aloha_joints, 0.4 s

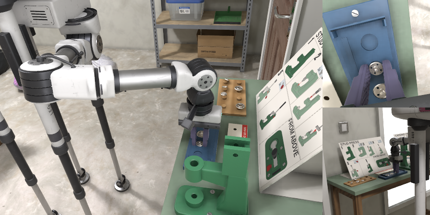R joints 78 102 -94 109 -80 82 -63, 676 -187 31, 0 0 -100, -100 -5 0, 20. Torso joints 561. Camera 776 -756 596, -27 75 -60, 95 29 -8
[1.357, 1.782, -1.637, 1.901, -1.392, 1.440, -1.091, 0.19, 0.561]

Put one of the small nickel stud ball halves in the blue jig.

[1.357, 1.782, -1.637, 1.901, -1.392, 1.440, -1.091, 0.32, 0.561]
